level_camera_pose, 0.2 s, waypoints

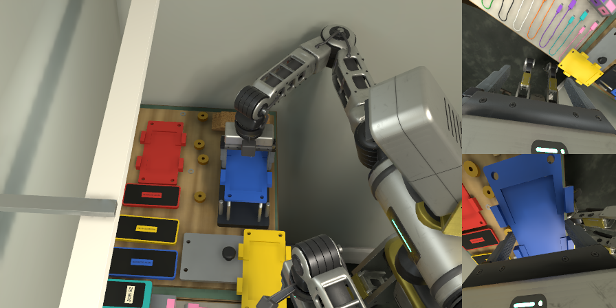R 84 1159 953, 1 100 1, 100 -1 -3, 99. L 164 1028 488, 0 100 0, -31 0 95, 110. Base. Camera 2103, 3 76 65, 100 -4 0
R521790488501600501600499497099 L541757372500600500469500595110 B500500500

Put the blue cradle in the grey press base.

R521791488501600500600499497089
